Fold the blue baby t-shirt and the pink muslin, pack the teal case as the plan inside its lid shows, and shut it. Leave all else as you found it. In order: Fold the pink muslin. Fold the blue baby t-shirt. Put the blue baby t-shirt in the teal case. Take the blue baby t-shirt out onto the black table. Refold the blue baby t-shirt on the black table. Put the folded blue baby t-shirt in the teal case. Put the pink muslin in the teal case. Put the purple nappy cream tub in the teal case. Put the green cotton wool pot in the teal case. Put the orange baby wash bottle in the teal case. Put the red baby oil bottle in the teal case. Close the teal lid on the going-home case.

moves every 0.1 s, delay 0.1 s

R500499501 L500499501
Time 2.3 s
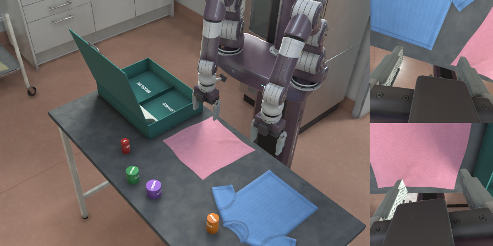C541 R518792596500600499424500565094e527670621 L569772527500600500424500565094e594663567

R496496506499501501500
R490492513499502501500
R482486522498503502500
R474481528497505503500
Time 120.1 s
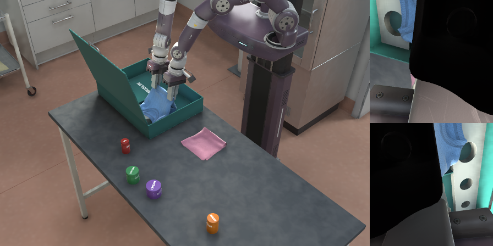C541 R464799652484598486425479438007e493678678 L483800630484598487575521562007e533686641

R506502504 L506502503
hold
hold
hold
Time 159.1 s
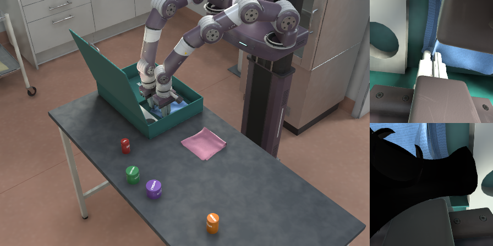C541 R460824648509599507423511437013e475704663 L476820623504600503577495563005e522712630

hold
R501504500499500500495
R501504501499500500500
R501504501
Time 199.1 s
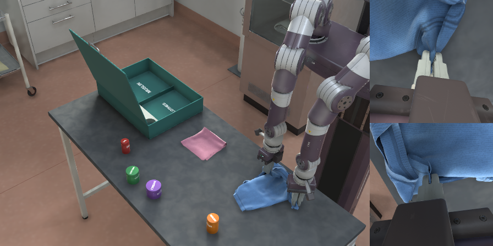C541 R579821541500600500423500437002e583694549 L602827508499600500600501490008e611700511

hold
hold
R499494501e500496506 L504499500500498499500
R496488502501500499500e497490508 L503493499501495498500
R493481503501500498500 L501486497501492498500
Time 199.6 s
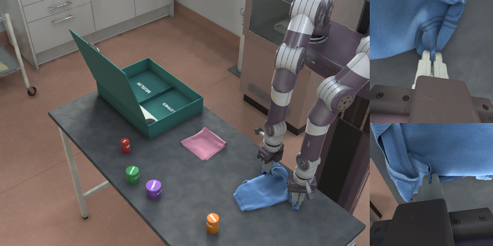C541 R578819542500600500423500437002e582692550 L603826507500600501600500493007e610699510

R492478506502500496500e484479495 L500481496501490497495
R489478507502500497500e496482519 L499480496502490497500
R487480508503500497500e498485525 L500483496502489497500
R484479512e495485525 L501486496501488498500
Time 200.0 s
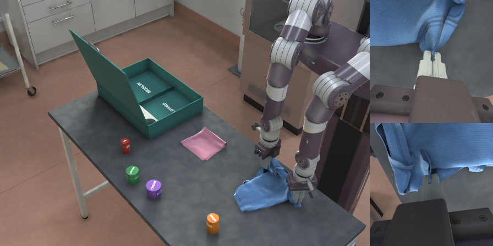C541 R576814541504600499423502436002e578688550 L601819505504600503600496508004e604691506

R479477519506500498500 L503489496500488498500
R474479523508500499500 L501491495500488499500
R473486522 L501494494500488499500
R480493516504500500500 L500495495500489499500
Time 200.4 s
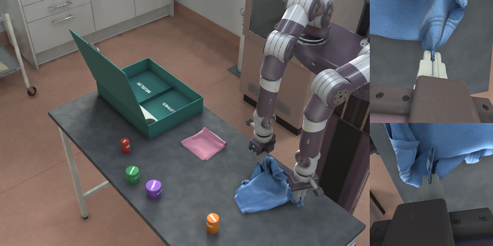C541 R568808547506600504423507437002e570682552 L601815503505600504596494526004e602687502

R490499510e508505526 L500496496500491499500
R494500507 L501496497500492500500
R489500508501500500500 L501497496500492500500
R485502510 L501498494500490499500
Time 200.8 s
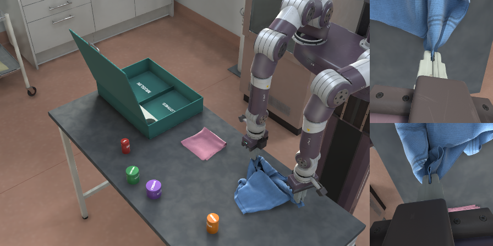C541 R563808550507600505423509437002e564682552 L601814501505600505592494538004e602686500

R484506511 L501500493500488499500
R482509512 L501503492501487498500
R484508510 L501503493501489498500
R490507508501500500500e525517538 L501503495501492498500
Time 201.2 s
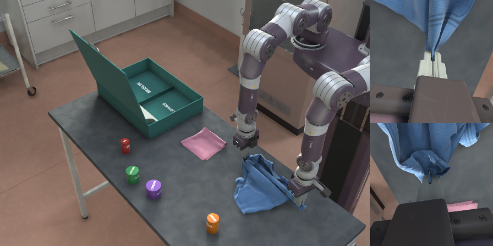C541 R555811554508600505423509437002e555685555 L600815497504600504585495553004e603687498

R495504506e532515535 L501501497501495498500
Re534514535
Re531509529
Re523503515
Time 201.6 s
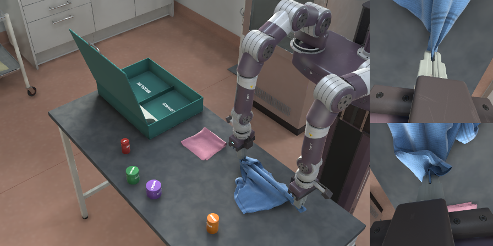C541 R554813554508600501423507437002e560687563 L600815496503600504582495556004e604687497

Re515506504
hold
Re479497476 L501500499
R501499500500500500500 L501500500500500500500
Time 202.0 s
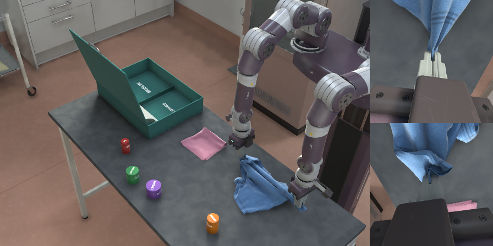C541 R554813555508600504423509437002e555686558 L600815496503600504582495556004e604687497

R500499499 L502499501
Re512502513
hold
hold
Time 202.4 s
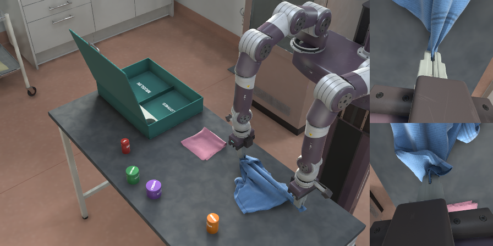C541 R554813555509600502423508437002e555686559 L600815497503600504582495556004e604687497

hold
hold
hold
hold
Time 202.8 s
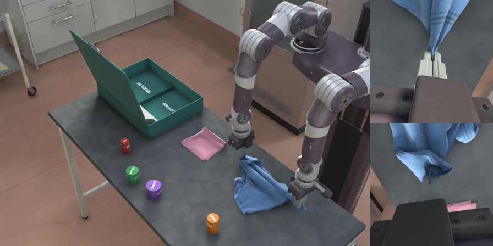C541 R553813554509600502423508437002e555686559 L600815496503600504582495556004e604687497

R501500502
R500501501 L502500500499500500500
R499502501499500500500 L501501499497500498500
R498502500498500499500 L501502499496500496500
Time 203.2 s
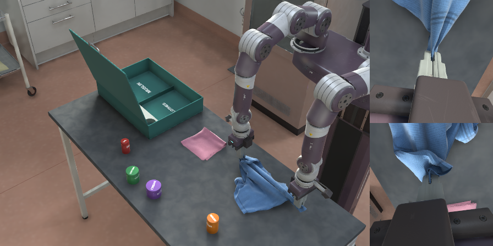C541 R553813554509600502423508437002e555687560 L600815496504600503583495556004e603688498

R498502500496500498500 L501503499496500495500
R496505499496500498500 L498505496496500495500
R491508496497500500500 L494508493
R486513494498500501500 L490512490499499498500
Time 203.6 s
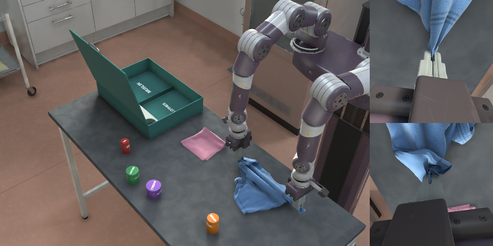C541 R550816553511599497423507436003e554690563 L599818494509600497582494556004e602691500

R483517493 L488516487
R484516494499500501500 L489515488
R488513497499500501517 L492511491500500501516
R493507499 L496506495
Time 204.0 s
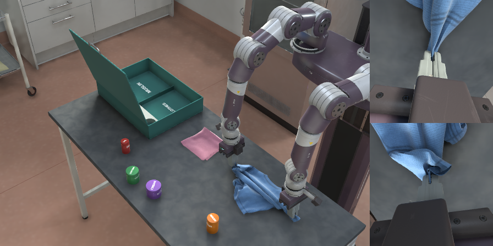C541 R544822550511599495423505436016e552698564 L594824490510599497582494557007e603698499

R498501500500500501518 L499501498499500500527
R501493500 L500493499
R502486500500500500506 L501486500500500501506
R501476500 L501477500
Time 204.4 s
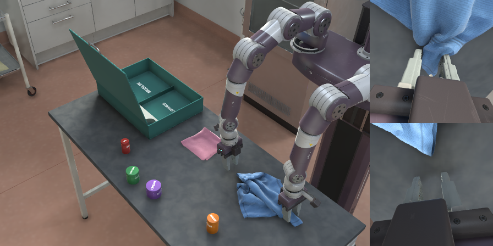C541 R543820550510599495423505436040e552696564 L594822489509600497582494557040e603696499

R501468500 L501468500500500500500
R501460500 L502460500
R502456501 L502455501
R502453501 L502453501
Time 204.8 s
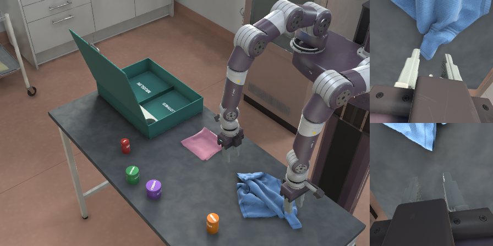C541 R543805550510599495423504436040e552680564 L593806489509600497582495557040e603681499

R502452501 L502452501
R501454500 L502454501
R501457500 L502456501
R502468501 L502468501
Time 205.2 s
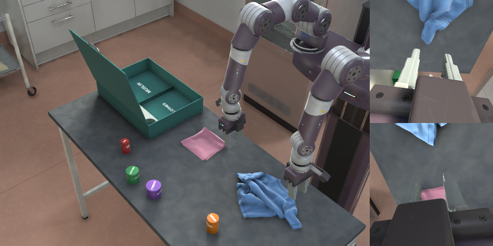C541 R543786550510599495423504436040e555662566 L594787489509600496582495557040e607662501

R501485501 L502485501
R501497500 L501497500
hold
R501499500
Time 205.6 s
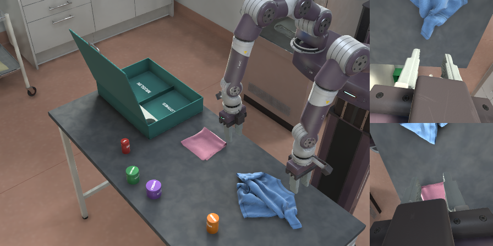C541 R543782550511599495423505436040e556659567 L594784489509599497582494557040e608659501

hold
hold
R502498501
hold
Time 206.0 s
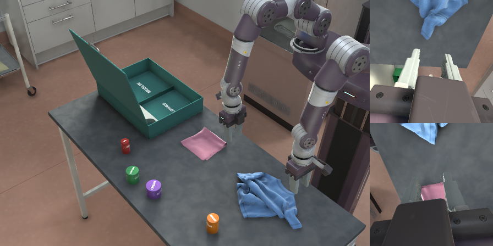C541 R543782550511599495423505436040e556659567 L594784489509599497582494557040e608659501

hold
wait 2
R501499498499500501500
R501499494498499501500
R500499490496499502500
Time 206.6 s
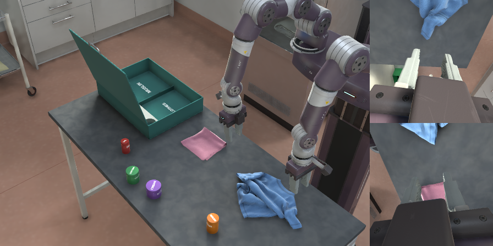C541 R543782550510599494423504436040e556659567 L594784489510599497582494557040e608659501

R498499487495498503500
R497499484494498504500e501500494
R495499482494497506500e501500493
R494499482494497507500e503501493
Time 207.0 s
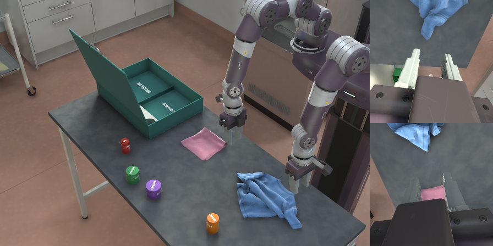C541 R542781543506599487425496434040e557659565 L594783489510599497582494557040e607659501

R493499482495497508500e505502494
R491497484497497509500e506501493
R490497487498497510500e506501492
R491497490500497510500e507501492
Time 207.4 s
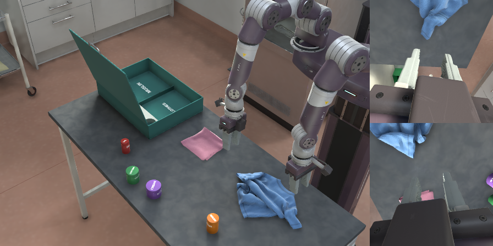C541 R538781536495598482430483431040e560659562 L594784489510599497582494557040e607659501

R493499494503496510500e508502491
R496499498505496508500e508502491
R501499502507497506500e507501491
R506500505509497504500e508501491
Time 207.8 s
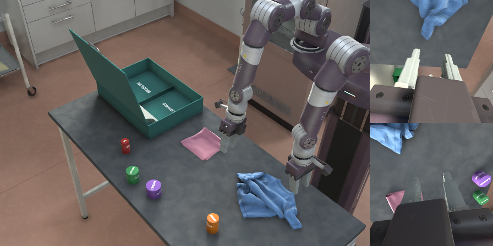C541 R535781533483598485436478427040e563659559 L594784489510599497582494557040e607659501

R512502508510496501500e508503492
R516502508510496498500e507502492
R521502507509496495500e507502492
R525502506508496493500e507502493
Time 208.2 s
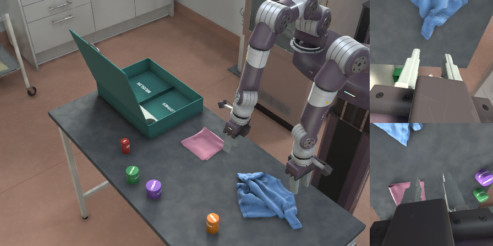C541 R540782536483599498440488421040e567660555 L594784489510599497582494557040e608659501

R528502504506496491500e506502493
R528501502505496490500
R528500500503496490500
R526500498501496491500
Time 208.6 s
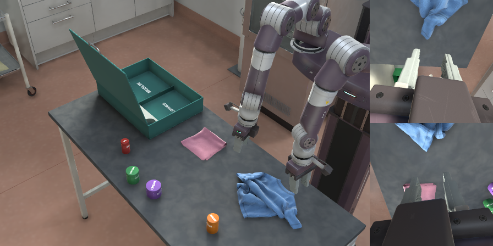C541 R551783537495600506444503417040e569660552 L594784489510599497582494557040e608659501

R522500497500497492500
R519499496500498493500
R514499497500498494500
R510499498
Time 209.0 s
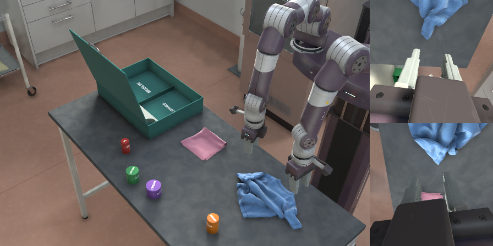C541 R560783535506600507448509415040e571660551 L594784489510599497582494557040e608659501

R505499499499499498500
hold
hold
hold
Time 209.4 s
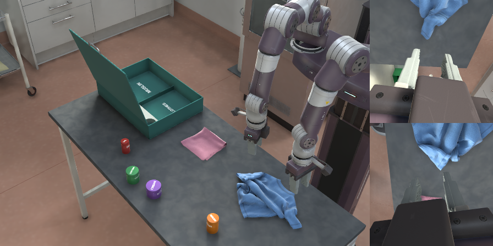C541 R561783535508599507450510414040e571660551 L594784489509599497582494557040e608659501

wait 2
R500500501
hold
R500500501
hold
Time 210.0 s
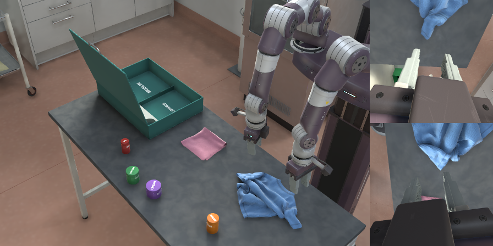C541 R561783535508599507450510414040e571660551 L594784489509599497582494557040e608659501

hold
Re502503503
R501504501e502507503 L501504501e500505500
R501511501e501514501 L501511501e499513499
R500518500e499520499 L500518501e498520499
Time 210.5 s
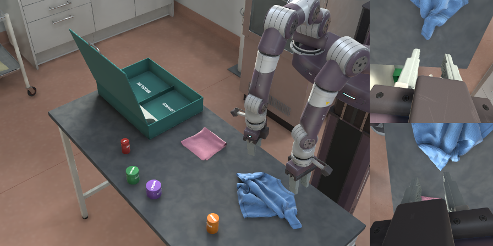C541 R561784535508599507450510414040e571663551 L594785489509600497582494557040e608662501

R501526501e499527499 L501526501e499527499
R500528500e499529499 L501528500e498528499
R501524501e499525499 L501525500e499525499
R501521501e500523500 L501521501e500523500
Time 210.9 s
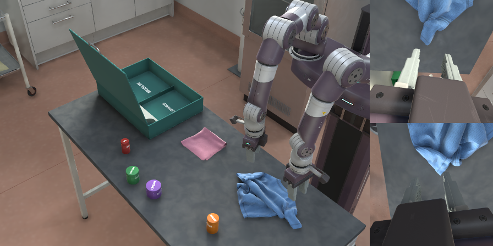C541 R561796535508599507450510414040e571674551 L594796489510599497582494557040e607673501

R501519501e500521500 L501519501e501521500
R501515501e501518501 L501515501e502518501
L501507501
R501501500
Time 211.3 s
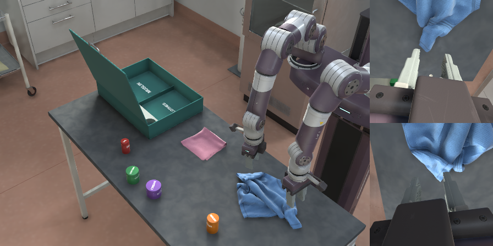C541 R561803535508599507450510414040e571681552 L594804489509599497582494557040e608679502

hold
hold
hold
hold
B492500500
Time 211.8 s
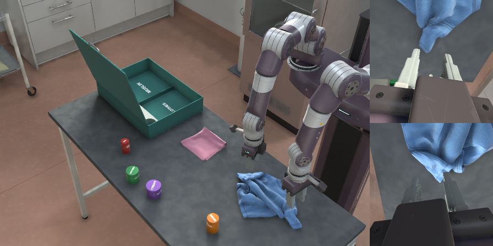C541 R561803535508599507450510414040e571681551 L594804489510599497582494557040e608679501

B480500499
B472500498
B476500499
L502498502
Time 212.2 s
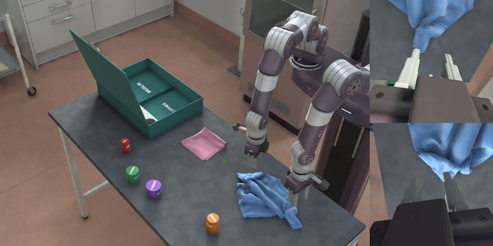C541 R567803541508599507450510414040e578680558 L600804495509600497582494557040e615679508

hold
hold
hold
hold
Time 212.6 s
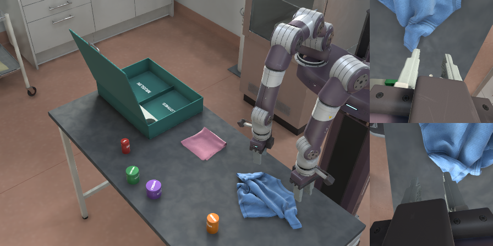C541 R568803541509599507450510414040e578681558 L600804495510599497582494557040e615680508

hold
hold
hold
hold
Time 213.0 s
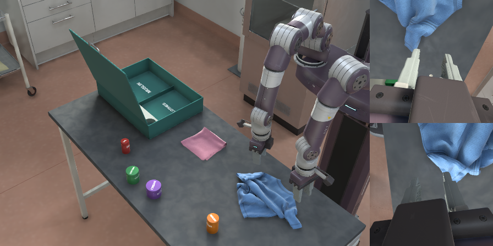C541 R569803542508599506450510414040e578681558 L601803496509600497582494557040e615679508

R499500500
hold
R503500501 L501500502500503500500
R505502500499499501497 L500502503500506501500
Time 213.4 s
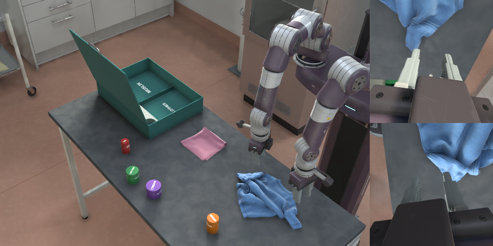C541 R568803541508599507450510414040e578681558 L601804495510599497582494556040e615680508

R506505498 L499505504501510501500
R507507497499498502500 L498508504501513502497
R508508497498498502500 L497509504501515502500
R509508498498498502500 L497508505502516502500
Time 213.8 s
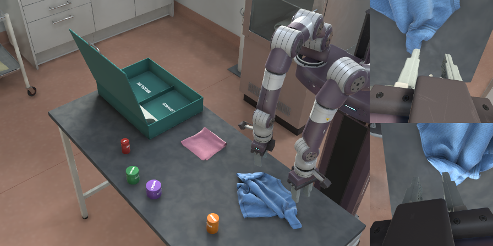C541 R571806540506600506451508413037e580683556 L600807497507600497590495542037e614682508

R509508497498498502500 L498508506502516502500
R509508497498498502497 L498508505501516502500
R509508497498498502500 L497508505501516502500
R509508497498498502497 L497508505501515502497
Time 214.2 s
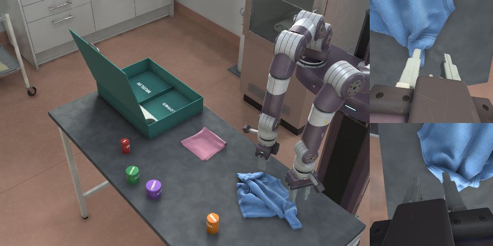C541 R574809539503600503454504411034e583685553 L598810498504600498598496520037e612685508

R508508497498498502500 L497509505502515502500
R508508497498498501500 L498509506502516502497
R507506498499499501500 L498507505501514502500
R505504499499499501500 L499504504501510502500
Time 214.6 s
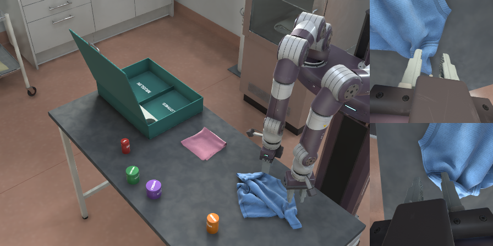C541 R577813537501600501456501410033e585688551 L597814500501600499600499497033e611689508

R504502500499499501500 L499502503500505501500
hold
hold
hold
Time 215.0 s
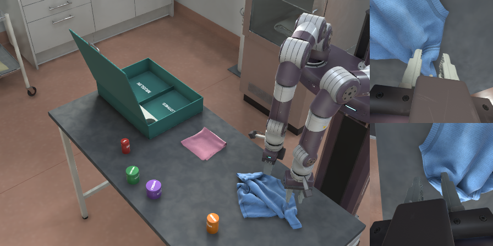C541 R578814537500600500457500410033e586689551 L597815501500600500600500490033e611689509

R500504500500500500503 L500503500500500500503
R499509499 L500509499
R499514497 L499514499
R499518496 L498517498
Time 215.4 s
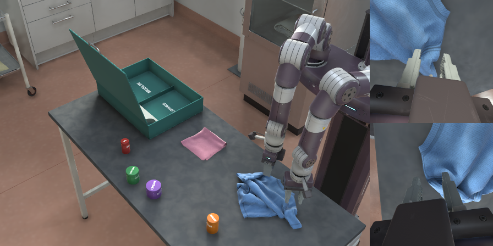C541 R578817536500600500457500410036e585692550 L596818501500600500600500490036e610693508

R500520497 L498519498
R500518498 L498518499
R500514499 L499514500
R500510501 L500510501
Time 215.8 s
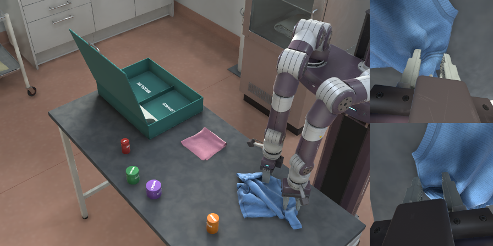C541 R578825535500600500457500410036e585700549 L595826500501600500600499490036e609700507

L501505501
hold
R500502501
hold
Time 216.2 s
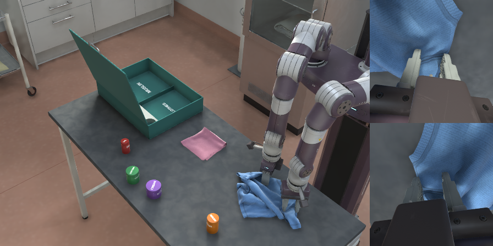C541 R578826535500600499457499410036e585701549 L595827500500600499600500490036e609701507

hold
hold
R501502501501500500493 L501502501500500499494
hold
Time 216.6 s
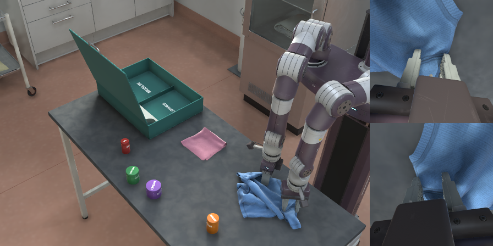C541 R578827535500600499457499410029e585701548 L595827500500600500600500490034e609701507

hold
hold
R501502502500500499494 L502502500500500500494
hold
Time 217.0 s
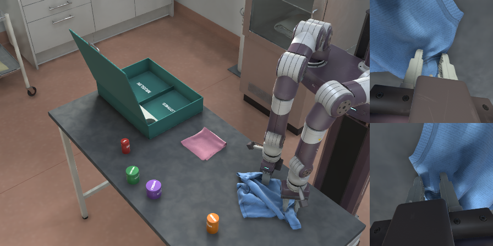C541 R577827535500600499457499410024e585701549 L595827500499600499600501490024e609701507

L502502501
hold
R501502502501500500494 L502502501500500499493
hold
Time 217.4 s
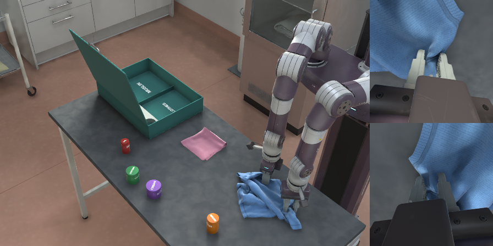C541 R577827534500600499457499410018e585701549 L595827500499600500600501490017e609701507

hold
hold
R501502502501500500494 L502502501500500499494
hold
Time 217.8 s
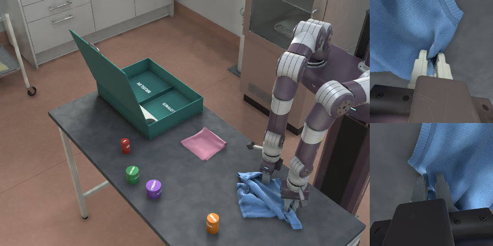C541 R577826534500600499457499410013e585701548 L595827500500600500600500490012e609701507

hold
hold
R501502503500501499495 L502502501500500500496
hold
